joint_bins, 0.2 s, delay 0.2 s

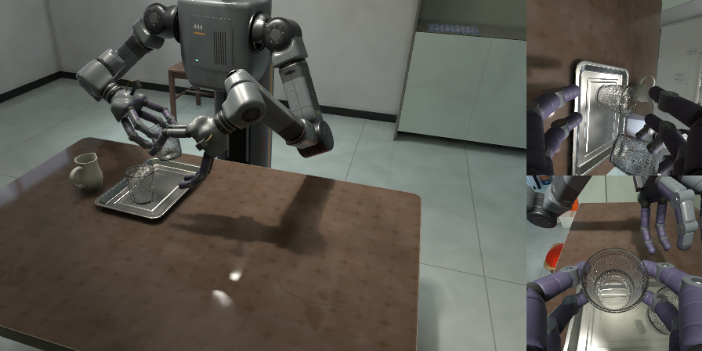R joints 21 44 -28 133 90 -69 53, 484 36 160, -2 85 -53, 100 5 3, 66, tips 22 -42 175, 22 43 176, -22 42 176, -22 -41 175. L joints 13 29 -2 124 72 -92 138, 607 147 147, 27 -70 -66, 9 -66 74, 94, tips 22 57 175, 22 -57 176, -22 -57 176, -22 56 176. Torso joints 527. Camera 1467 781 712, -80 -34 -49, -41 91 2

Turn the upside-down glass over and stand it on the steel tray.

128 127 114 131 108 126 134 87 128 128 128 128 128 128 128 128 128 128 128 128 130 135 117 126 126 117 123 159 128 128 128 128 128 128 128 128 128 128 128 128 128
